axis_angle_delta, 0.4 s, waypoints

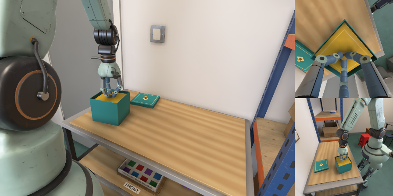R 386 63 128, 0 0 -100, -30 95 0, 8, tips 0 -11 146, 10 6 146, -11 6 146. Base. Camera -174 -293 417, 86 28 -43, 32 -95 3

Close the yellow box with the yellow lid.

position: 0.2 0.5 -0.7; rotation: 0.02 -0.04 -1.00 0.8; gripper: 0.0; thumb: 0.0 1.5 -0.8; index: -2.1 -0.9 -1.4; middle: 1.9 -1.1 -1.3
